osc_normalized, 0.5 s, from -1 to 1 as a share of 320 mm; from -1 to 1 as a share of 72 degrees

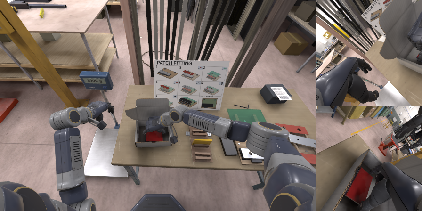R 468 26 857, 17 0 -99, -3 100 0, 68, tips 15 -11 124, 16 100 125, 6 45 63, -10 43 56, -22 42 51. L 488 250 977, 14 0 -99, -94 31 -13, 59, tips 15 -10 124, 24 -84 126, 6 -84 125, -10 -40 66, -21 -39 60. Base. Head 0 52. Camera 109 1 1560, 61 0 -79, 0 -100 0

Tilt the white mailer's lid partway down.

[-0.055, -0.003, 0.233, 0.000, 0.000, 0.000, -0.48, 0.000, -0.006, -0.001, -0.003, 0.014, -0.003, 0.000, -0.004, 0.032, 0.001, -0.008, 0.028, 0.001, -0.006, 0.023, 0.000, 0.000, 0.000, 0.000, 0.000, 0.000, -0.24, 0.000, 0.000, 0.000, 0.000, 0.000, 0.000, 0.000, 0.000, 0.000, 0.000, 0.000, 0.000, 0.000, 0.000, 0.000, 0.000, 0.000, 0.000, 0.000, 0.000]
